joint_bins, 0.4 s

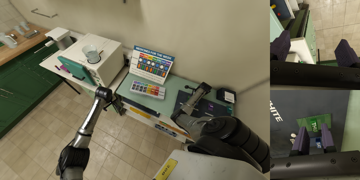R joints 11 16 87 83 -10 -99 68, 119 -692 940, 0 0 -100, 39 -92 0, 27. L joints 51 -1 -64 74 45 -100 62, 512 -76 1077, 0 0 -100, 0 100 0, 94. Torso joints 581. Base. Camera 209 -45 1714, 37 -34 -87, -67 -74 0

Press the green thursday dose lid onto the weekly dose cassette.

128 128 128 125 128 132 128 73 128 128 128 128 128 128 128 255 128 128 128 128
